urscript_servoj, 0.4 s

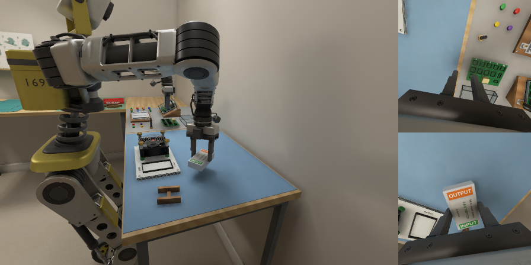R joints 101 33 -123 105 -89 69 28, 410 -165 75, -2 -13 -99, 68 -73 8, 58. L joints 104 78 -110 116 -90 83 -141, 370 350 152, 0 0 -100, -2 100 0, 31. Torso joints 431. Base. Camera 190 -723 399, 32 88 -36, 94 -33 5
servoj([1.7544, 0.5691, -2.1481, 1.8358, -1.5598, 1.1995, 0.4805]) # right
rq_move(121) # right
servoj([1.8106, 1.3548, -1.9127, 2.0215, -1.5717, 1.4547, -2.4624]) # left
rq_move(183) # left
set_torso([0.431])
set_base([0.000, 0.000, 0.0000])

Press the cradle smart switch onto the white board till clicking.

servoj([1.7482, 0.5416, -2.1315, 2.0344, -1.5752, 1.2121, 1.0090]) # right
rq_move(144) # right
set_base([0.000, 0.000, 0.0002])
